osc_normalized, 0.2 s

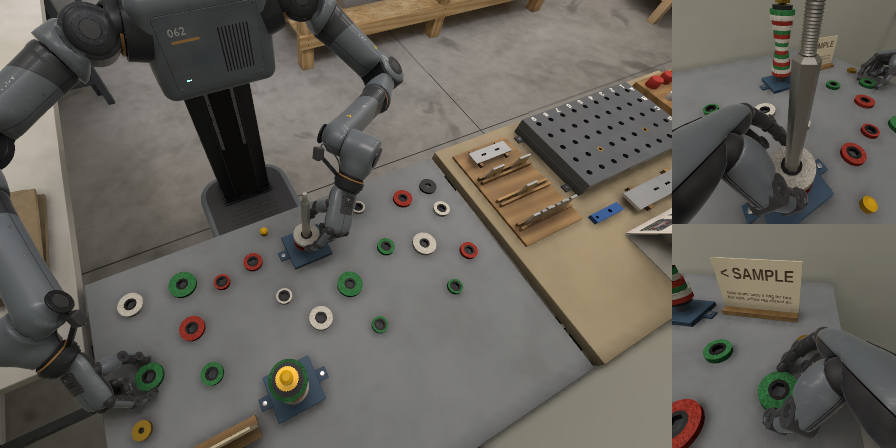R 668 -372 813, 1 57 -82, 99 -12 -8, 30, tips 17 15 123, 26 77 125, 6 44 66, -13 41 58. L 541 44 872, -22 -55 -81, -96 25 8, 37, tips 18 -10 123, 27 -81 125, 6 -45 64, -14 -43 58. Camera 873 -102 1555, -42 27 -87, 45 89 6

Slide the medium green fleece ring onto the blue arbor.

[0.000, 0.000, 0.000, 0.000, 0.000, 0.000, 0.68, 0.000, 0.000, 0.000, 0.000, 0.000, 0.000, 0.000, 0.000, 0.000, 0.000, 0.000, 0.000, 0.000, 0.000, -0.041, 0.000, 0.000, 0.000, 0.54, -0.004, 0.023, 0.002, 0.002, -0.020, -0.002, 0.000, 0.000, 0.000, 0.000, 0.000, 0.000]
